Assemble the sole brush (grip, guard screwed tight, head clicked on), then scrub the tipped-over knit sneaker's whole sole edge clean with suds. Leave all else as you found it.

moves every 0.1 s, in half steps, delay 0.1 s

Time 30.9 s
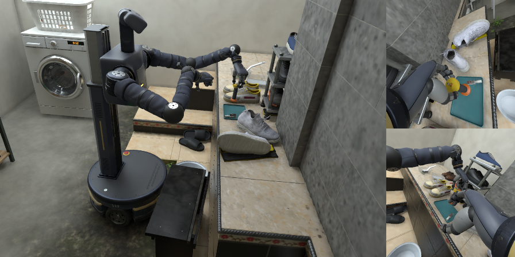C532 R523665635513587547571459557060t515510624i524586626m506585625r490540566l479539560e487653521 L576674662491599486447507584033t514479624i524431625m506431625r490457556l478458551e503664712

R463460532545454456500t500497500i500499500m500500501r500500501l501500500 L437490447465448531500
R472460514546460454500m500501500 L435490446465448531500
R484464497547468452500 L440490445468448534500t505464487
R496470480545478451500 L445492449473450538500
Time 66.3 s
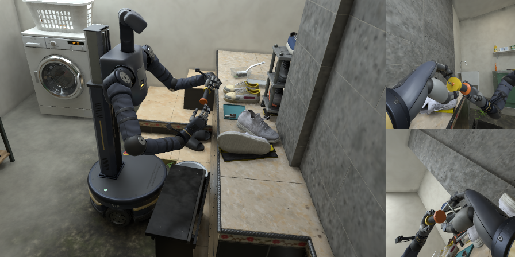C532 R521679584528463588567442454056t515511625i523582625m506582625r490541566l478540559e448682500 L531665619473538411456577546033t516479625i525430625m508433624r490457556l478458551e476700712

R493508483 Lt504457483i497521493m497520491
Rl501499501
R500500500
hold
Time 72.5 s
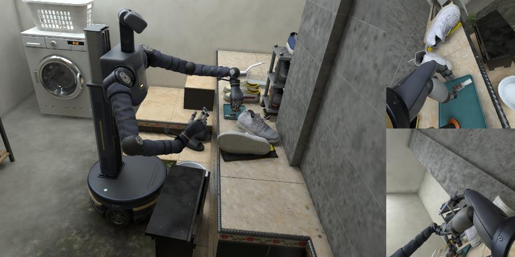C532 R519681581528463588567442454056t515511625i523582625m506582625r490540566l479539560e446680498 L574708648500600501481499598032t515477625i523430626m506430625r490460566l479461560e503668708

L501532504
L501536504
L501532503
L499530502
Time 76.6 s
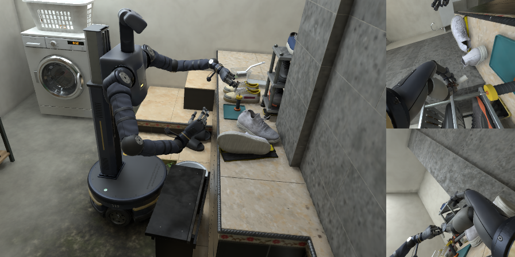C532 R519680581528463588567442454056t515511625i523582625m506582625r490540566l479539560e446680498 L578674668590533472524514596011t517467624i524440626m505441624r490457556l478458551e473679737

L528522532493510456500
L524524512496504478500
L517518499
L509512497
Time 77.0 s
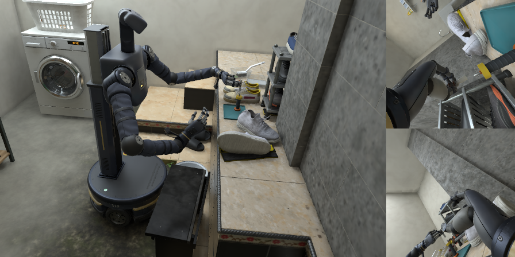C532 R519681581528463588567442454056t515511625i523582625m506582625r490540566l479539560e446680498 L584677675594501465535508593011t516467624i524441626m506441624r490457556l478458551e472695723

L505508497500500500500
hold
hold
hold
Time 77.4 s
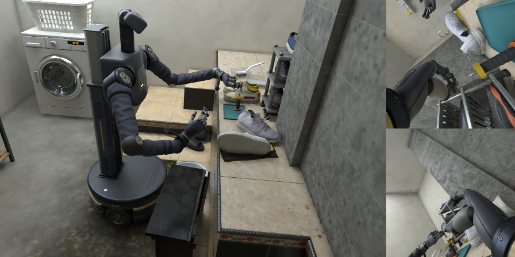C532 R519681581528463588567442454056t515511625i523582625m506582625r490540566l479539560e446680498 L585679675594500465535508593011t516467624i524441626m506441624r490457556l478458551e473695722

L498502499504500501500
L497504501508500502500
L497506501511500504500
L498508499515500505500
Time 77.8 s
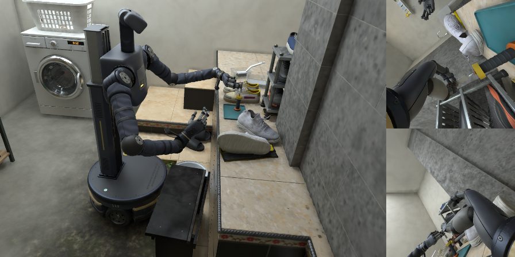C532 R519681581528463588567442454056t515511625i523582625m506582625r490540566l479539560e446680498 L585679675594503465535504594011t516467624i524441626m506441624r490457556l478458551e473695723

L498506499513500506500
L498504499509500505500
L498502499506500502500
Lt504460478i495525488m500515492
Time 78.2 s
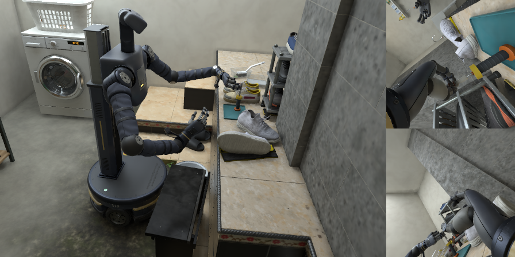C532 R519681581528463588567442454056t515511625i523582625m506582625r490540566l479539560e446680498 L585681674593509466535498594011t516467624i524441626m506441624r490457556l478458551e474692726

L500500500
hold
hold
hold
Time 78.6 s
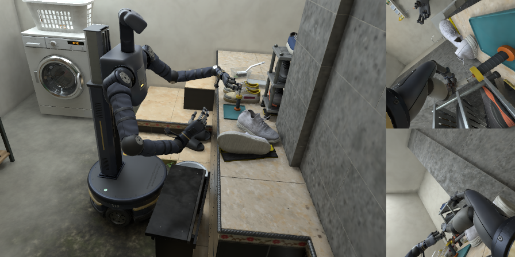C532 R519681581528463588567442454056t515511625i523582625m506582625r490540566l479539560e446680498 L585681674593509466535497594010t512466623i526443625m508439625r490457556l478458551e474692726

Lt511461479i494521490m497519491
hold
Lt514461479i495520490
hold
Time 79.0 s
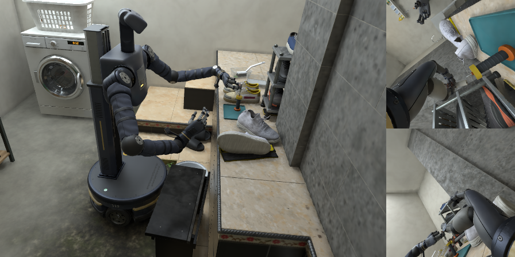C532 R519681581528463588567442454056t515511625i523582625m506582625r490540566l479539560e446680498 L585681674593509466535497594010t509466623i521443625m509439625r490457556l478458551e474692726

L500498500498500499500
L500498500494498500500
L500496500487496500500t514460478i494521489m495519490
L498494499479494500500
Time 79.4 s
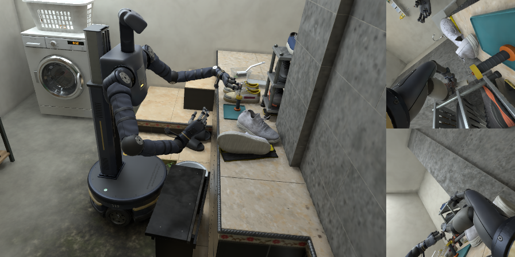C532 R519681581528463588567442454056t515511625i523582625m506582625r490540566l479539560e446680498 L585681675594508466534500594010t511466623i526444625m509439625r490457556l478458551e473692725

L498494499475494498500
L499496497473494498500m503515492
L500498500473492498500t504461478i498526487m504509495e484528476
L498502499473492498500t500463480i498528487
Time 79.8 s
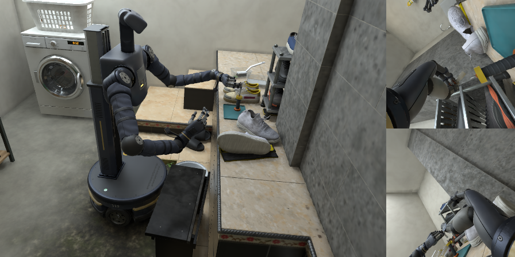C532 R519681581528463588567442454056t515511625i523582625m506582625r490540566l479539560e446680498 L584679674595501470530518594007t524464623i521438626m504445623r490457556l478458551e471698721

L498504499477494499500
L500502500484496499500t496464480i496529486m500510495
L500502500490496499500
Lt495464480m499510495
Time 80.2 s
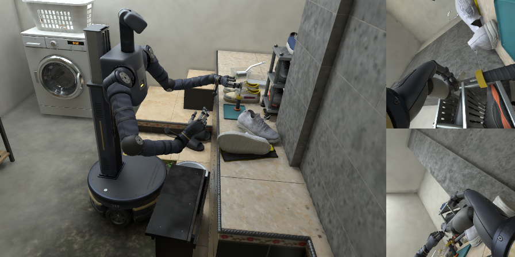C532 R519681581528463588567442454056t515511625i523582625m506582625r490540566l479539560e446680498 L584680675596496474526532591008t524464623i524438626m507444624r490457556l478458551e469703715

hold
Lt495464480
Li495528487m500513493
L500498500502500501500t496469485i496523490m500511495
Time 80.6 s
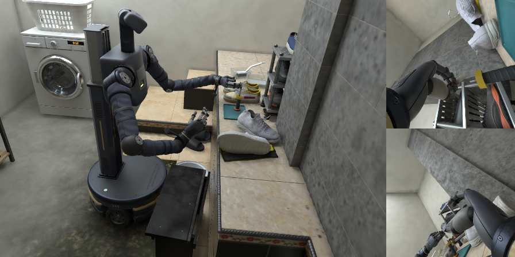C532 R519681581528463588567442454056t515511625i523582625m506582625r490540566l479539560e446680498 L584680674597496475525533591009t519464623i524439626m506441624r490457556l478458551e468704714

L500498500506502500500t497472487i496520491m500511495
L500496500513502500500t499474489i497518492m499510496
L500496500519502500500t502476490i499516493m499509496
L500496500521502498500t503477491i498514495
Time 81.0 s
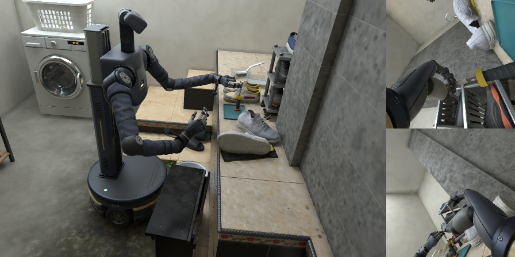C532 R519681581528463588567442454056t515511625i523582625m506582625r490540566l479539560e446680498 L584679674596497474526526593010t512466624i524443625m508439625r490457556l478458551e469702716

L499496502524502497500t504478491i497512495
L500494500524502497500t504478492
L500494500523502499500t504479492i498512495m499509496
L500496500519502500500m499509497e506472527
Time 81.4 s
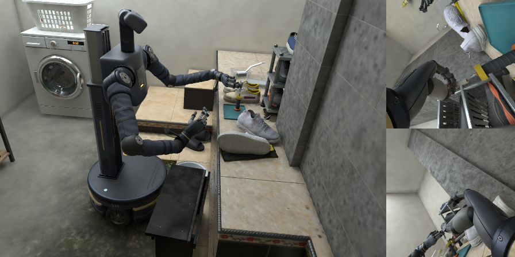C532 R519681581528463588567442454056t515511625i523582625m506582625r490540566l479539560e446680498 L584678674596501472528509596011t512467624i523443625m507439625r490457556l478458551e470698722

L500496500515502500500t505479492i498511496m499508497
L500498500508502501500
hold
hold
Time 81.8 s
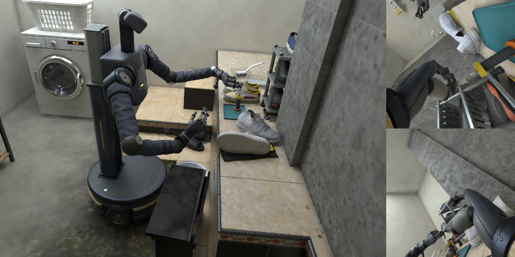C532 R519681581528463588567442454056t515511625i523582625m506582625r490540566l479539560e446680498 L584678674596503471529500596011t513466624i524442625m506439625r490457556l478458551e471693726

hold
L498500499498498499500
L498500499495498496500
L498502499489498494500t505480493
L498504499487498496500
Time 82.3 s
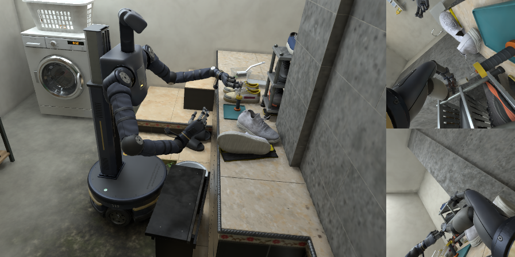C532 R519681581528463588567442454056t515511625i523582625m506582625r490540566l479539560e446680498 L584678674596502472528502596011t513466624i524442625m506439625r490457556l478458551e471694725

L499504497485496495500
L498504499485496495500
L498506499485496495500
L498504499485496493500
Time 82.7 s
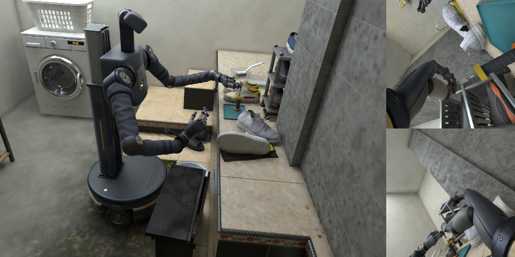C532 R519681581528463588567442454056t515511625i523582625m506582625r490540566l479539560e446680498 L584679674596495474526511596011t515467624i524442625m506440625r490457556l478458551e469700720

L498504499487496496500
L498502499492498498500
hold
hold
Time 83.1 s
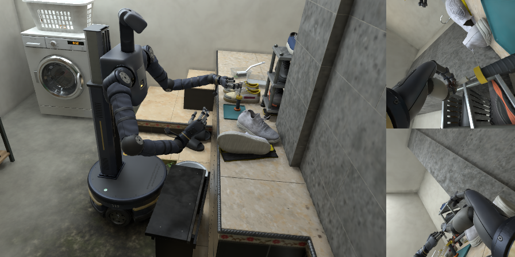C532 R519681581528463588567442454056t515511625i523582625m506582625r490540566l479539560e446680498 L584679674597490477524519595011t515467624i524442625m506440625r490457556l478458551e467704715

L500502500504500499500
L500504500509500499500
L500504500511500499500
L500504500511500499500
